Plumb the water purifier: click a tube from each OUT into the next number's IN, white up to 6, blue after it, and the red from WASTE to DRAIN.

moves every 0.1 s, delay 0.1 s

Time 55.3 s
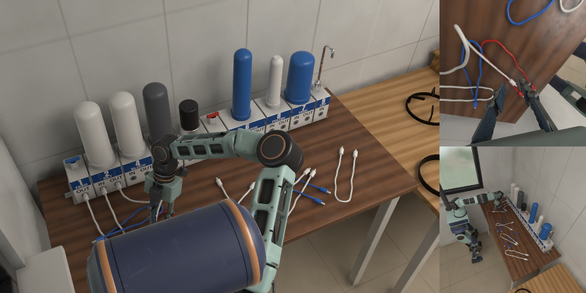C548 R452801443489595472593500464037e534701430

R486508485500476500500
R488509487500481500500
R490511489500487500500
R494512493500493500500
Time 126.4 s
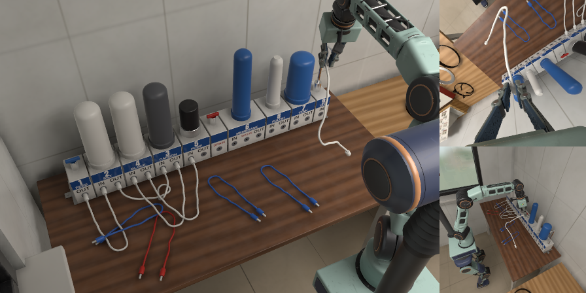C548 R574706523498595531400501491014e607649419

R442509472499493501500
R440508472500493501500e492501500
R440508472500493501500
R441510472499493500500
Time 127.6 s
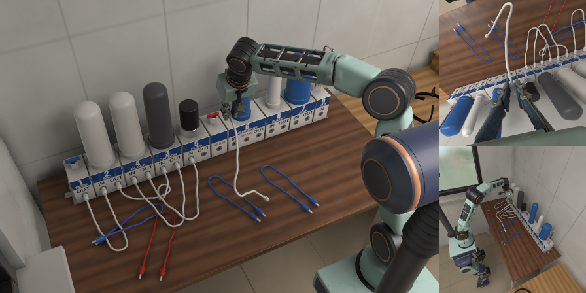C548 R507740499489595528407501462014e588659435

R488566514e485521527
R489564514e482524525
R489564514501499500500e480527524
R488566514
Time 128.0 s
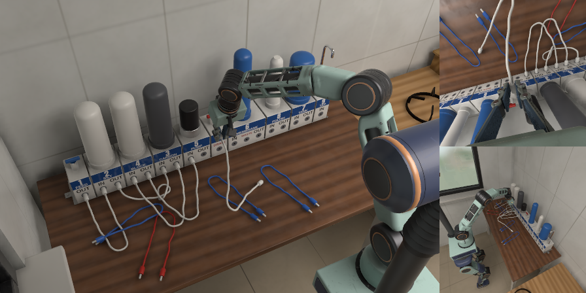C548 R501768504488595528409500459014e580670447

R488565515
R489561515
R490557516
R490549517
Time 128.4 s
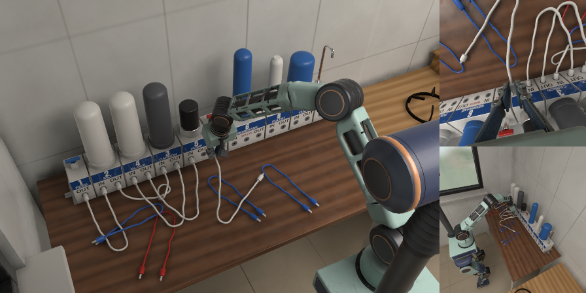C548 R495796510488595528409501459014e569686456

R492538519
R493527520e493530514
R495516517e497522511
R496509514
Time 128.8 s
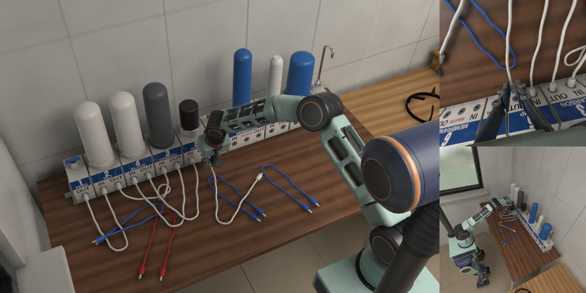C548 R491811517488595528409501459014e564699461

R498503508
hold
hold
hold
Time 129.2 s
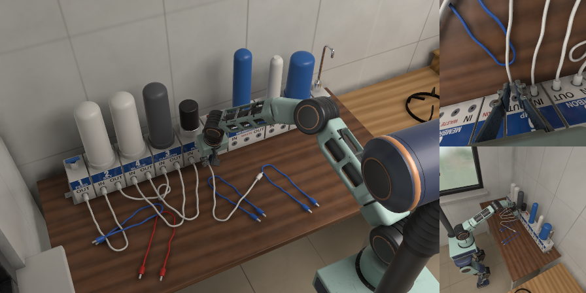C548 R490813520488595529409500459014e564700462

hold
hold
R501500501
hold
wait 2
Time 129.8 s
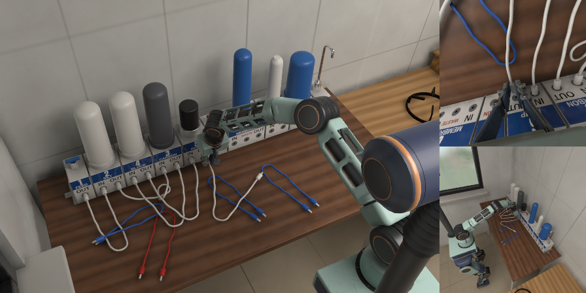C548 R490813520488595529409501459014e564700462

R500500502
R499499504
R499499504
R498500503
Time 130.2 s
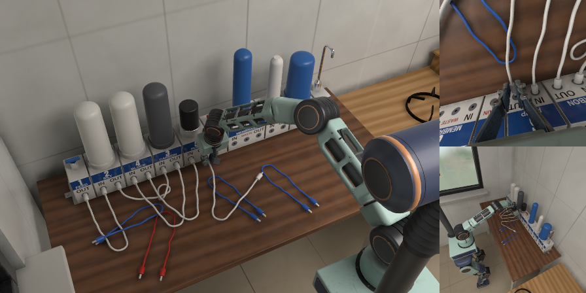C548 R490813522488595529409501459014e564701462

R498500503
R498499503
R498499504
R498500505
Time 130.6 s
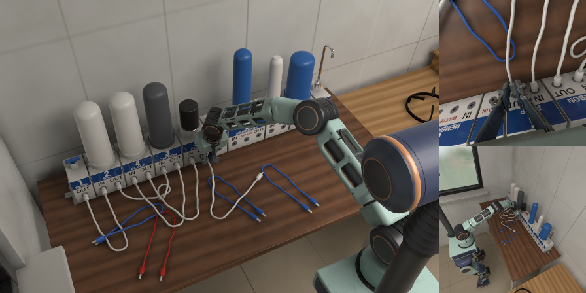C548 R489812523488595528409500459014e563703463

hold
hold
R497499506501500501500
R496498509
